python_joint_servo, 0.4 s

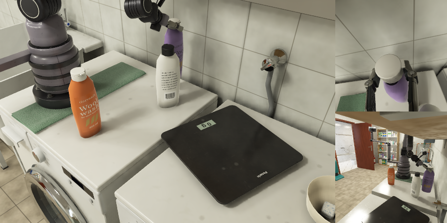R joints -23 33 131 97 54 19, 289 292 1104, -7 84 -54, 100 8 -1, 39. Camera 896 -434 1469, -52 60 -61, 76 66 -1
arm.servo_j([-0.393, 0.584, 2.286, 1.695, 0.936, 0.330])
arm.gripper.move(0.039)

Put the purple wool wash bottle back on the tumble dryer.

arm.servo_j([-0.301, 0.649, 2.417, 1.649, 0.993, 0.097])
arm.gripper.move(0.001)
